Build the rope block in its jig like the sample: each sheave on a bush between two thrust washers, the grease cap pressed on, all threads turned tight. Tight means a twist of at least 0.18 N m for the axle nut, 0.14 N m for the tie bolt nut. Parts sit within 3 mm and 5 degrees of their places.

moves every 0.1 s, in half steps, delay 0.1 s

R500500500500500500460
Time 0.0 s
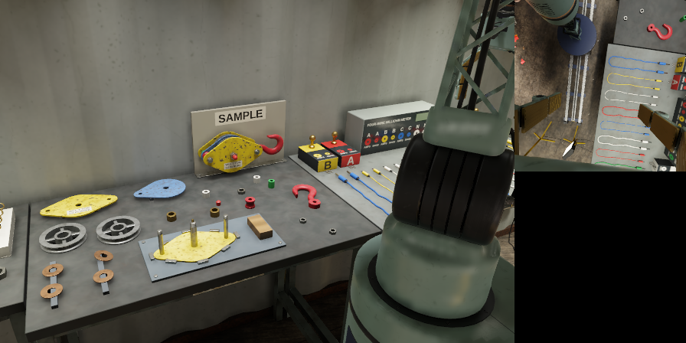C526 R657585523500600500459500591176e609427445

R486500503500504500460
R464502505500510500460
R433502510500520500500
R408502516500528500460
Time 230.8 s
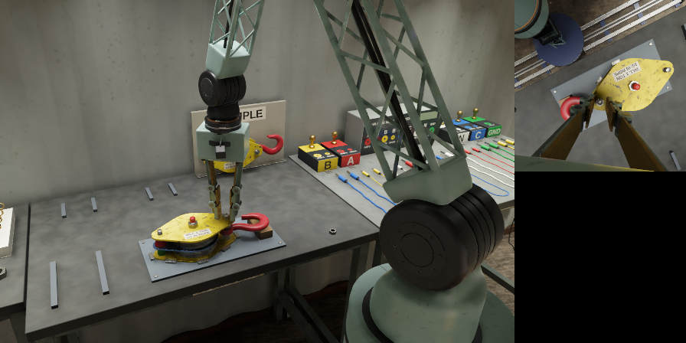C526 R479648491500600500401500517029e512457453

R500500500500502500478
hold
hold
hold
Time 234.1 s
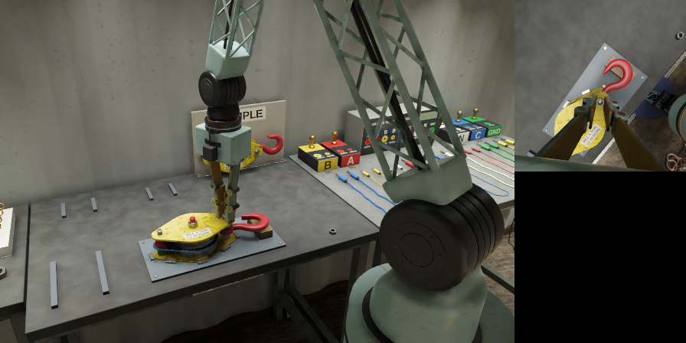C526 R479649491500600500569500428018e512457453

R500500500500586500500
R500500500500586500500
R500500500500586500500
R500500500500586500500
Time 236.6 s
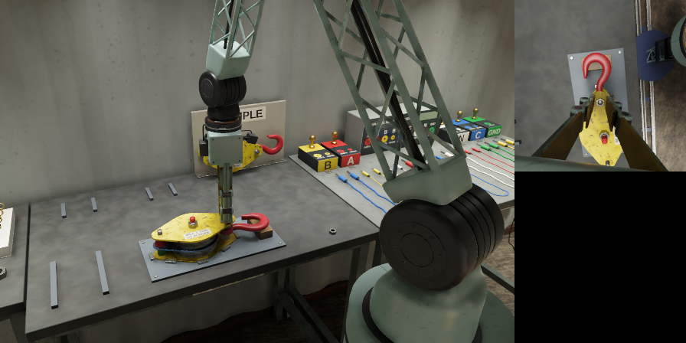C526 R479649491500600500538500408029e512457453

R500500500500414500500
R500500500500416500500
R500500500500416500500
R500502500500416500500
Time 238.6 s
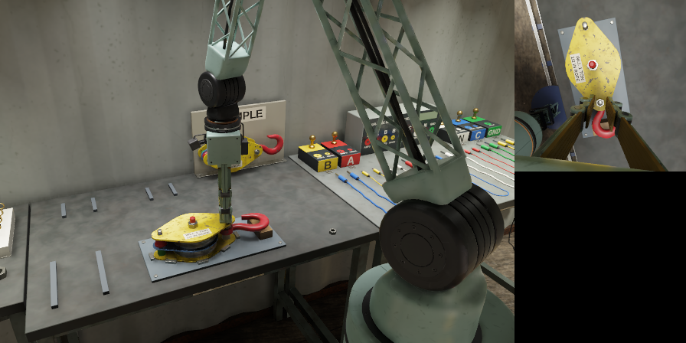C526 R479649491500600500476500597029e512458453

hold
R500500500500500500500
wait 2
R500500500500500500478
hold
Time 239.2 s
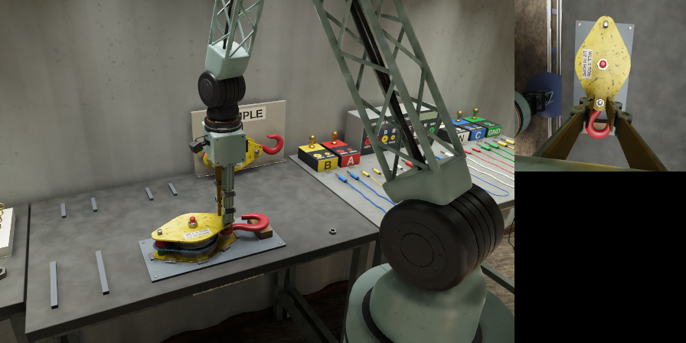C526 R479649491500600500466500594029e512458453

hold
hold
hold
hold
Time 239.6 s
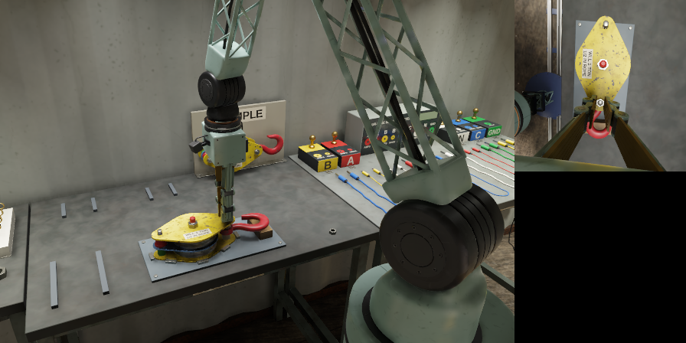C526 R479649491500600500466500594018e512458453

R500500500500512500500
R500500500500544500500
R501500502500572500500
R500500500500582500500
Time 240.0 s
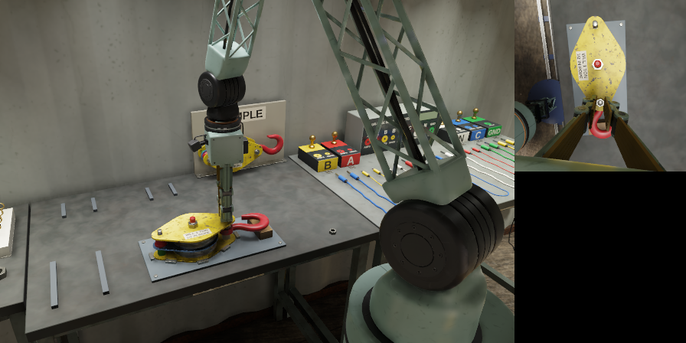C526 R479649491500600500493500600018e512458453

R500500500500584500500
R500500500500584500500
R500500500500584500500
R500500500500584500500
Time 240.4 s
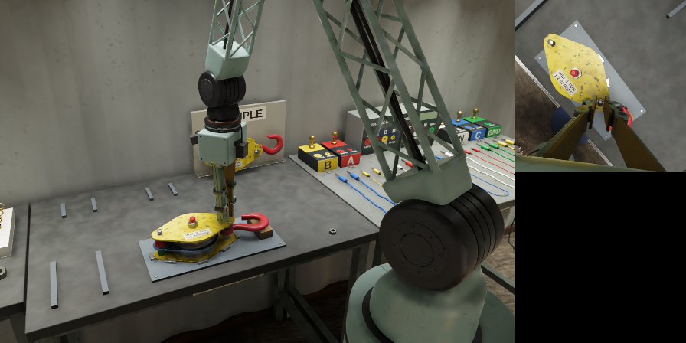C526 R479649491500600500551500586018e512458453

R500500500500584500500
R500500500500584500500
R500500500500582500500
R500500500500582500500
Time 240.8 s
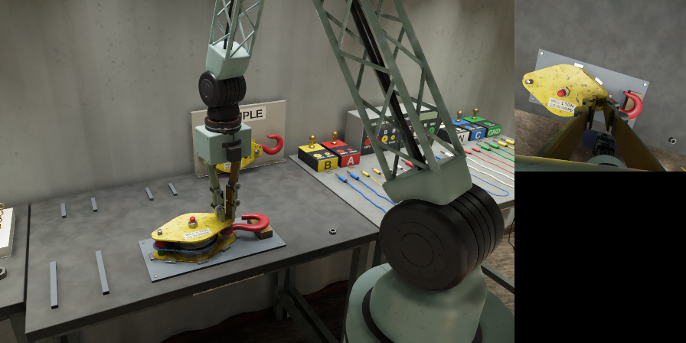C526 R479649491500600500594500534018e512458453

R500500500500584500500
R500500500500584500500
R500500500500584500500
R500500500500584500500
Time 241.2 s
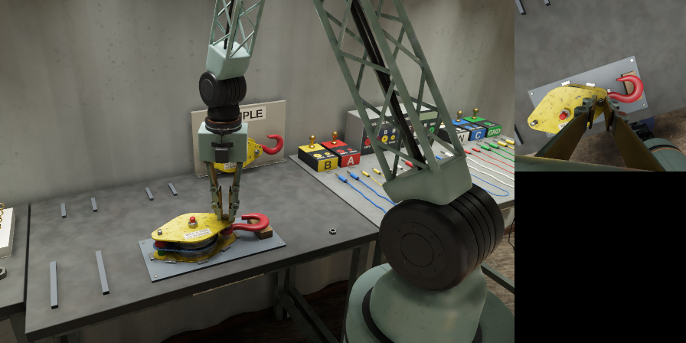C526 R479649491500600500597500474018e512458453

R500500500500584500500
R498500501500582500500
R498500501500584500500
R498500501500584500500
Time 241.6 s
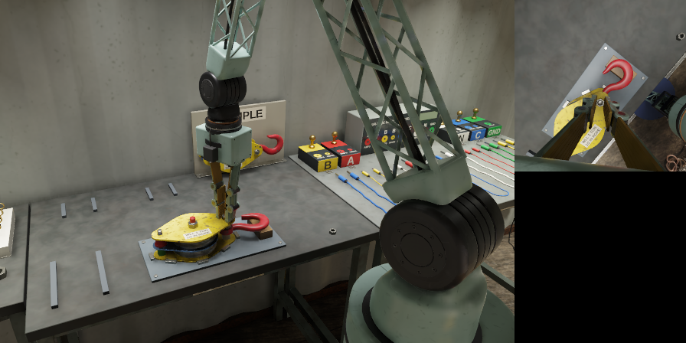C526 R479649491500600500564500423018e512458453

R498500501500584500500
R498500501500584500500
R498500501500584500500
R498500501500580500500
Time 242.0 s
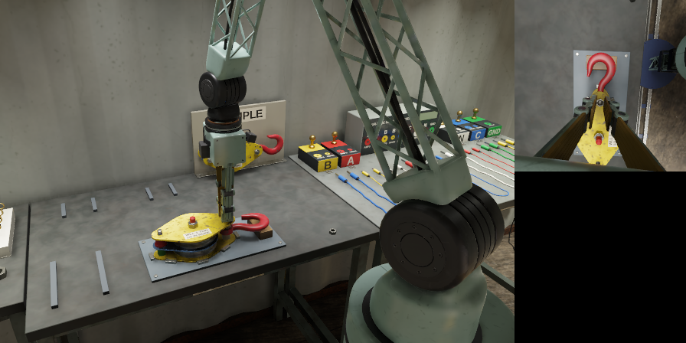C526 R479649491500600500516500401018e512458453

R498500501500570500500
R498500501500560500500
R498500501500550500500
R498500501500540500500
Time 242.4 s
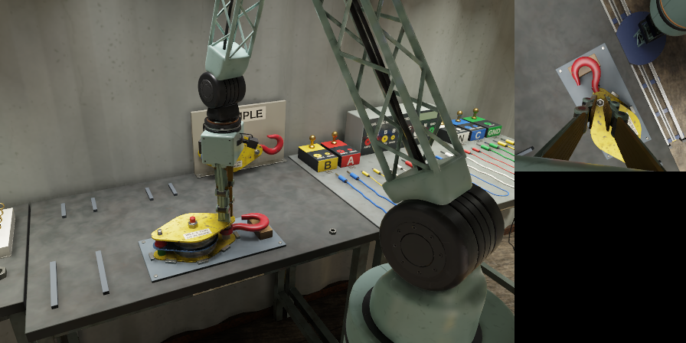C526 R479649491500600500473500404018e511458453

R498500501500532500500
R500500500501524502500
R500500500501514502500
hold
